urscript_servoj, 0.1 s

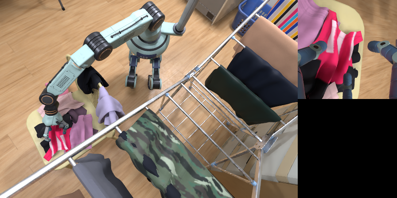R joints 44 65 45 56 36 -10, 642 -503 573, 63 -9 -77, 23 -93 30, 80, tips 0 -48 147, 42 24 146, -42 24 146. Torso joints 6. Camera 745 -54 1552, -34 8 -94, -4 99 10
servoj([0.7649, 1.1427, 0.7809, 0.9735, 0.6351, -0.1679])
rq_move(111)
set_thumb([0.000, -0.048, 0.147])
set_index([0.042, 0.024, 0.146])
set_middle([-0.042, 0.024, 0.146])
set_torso([0.006])

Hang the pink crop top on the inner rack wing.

servoj([0.7628, 1.1441, 0.8008, 1.0086, 0.6071, -0.2039])
rq_move(117)
set_thumb([0.000, -0.045, 0.147])
set_index([0.039, 0.022, 0.146])
set_middle([-0.039, 0.022, 0.146])
